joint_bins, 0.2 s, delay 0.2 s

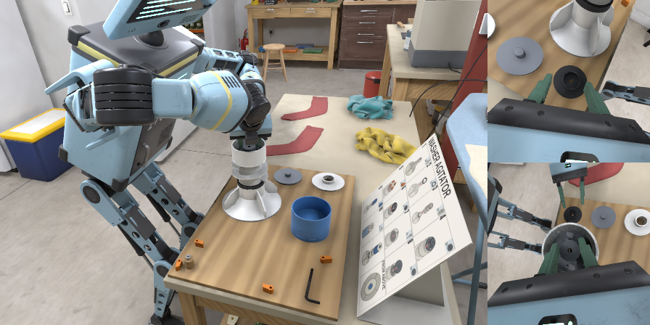R joints -37 143 60 111 -41 50 -64, 417 -65 986, -24 53 -81, 92 40 -1, 37. L joints 84 63 -90 133 -124 35 4, 371 118 825, 23 -66 -72, -95 -33 0, 62. Torso joints 408. Camera 698 -890 1443, -29 81 -51, 95 31 -5

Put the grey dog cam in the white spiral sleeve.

126 128 127 128 127 126 127 58 128 128 128 128 128 128 128 144 128
